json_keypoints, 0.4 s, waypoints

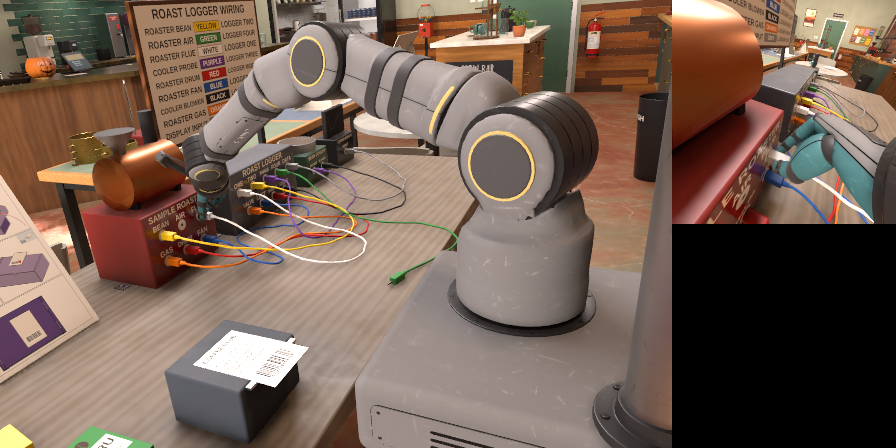R 682 -238 99, 57 0 -82, 0 -100 0, 1, tips 8 31 103, 13 51 106, 5 38 53. Base. Camera 0 523 448, 43 -82 -37, -90 -43 -8
{"arm": {"points": [614.4, -237.8, 197.5, 682.4, -227.7, 98.6, 682.3, -248.6, 98.6], "thumb": [7.6, 30.6, 103.2], "index": [12.9, 50.6, 105.9], "middle": [5.2, 37.6, 53.1]}, "base": [0.0, 0.0, 0.000]}

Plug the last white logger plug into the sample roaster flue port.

{"arm": {"points": [617.2, -237.2, 196.9, 685.9, -226.1, 98.6, 686.1, -246.8, 98.6], "thumb": [7.9, 31.5, 103.2], "index": [12.9, 49.5, 105.9], "middle": [5.1, 37.7, 53.1]}, "base": [0.0, 0.5, 0.000]}
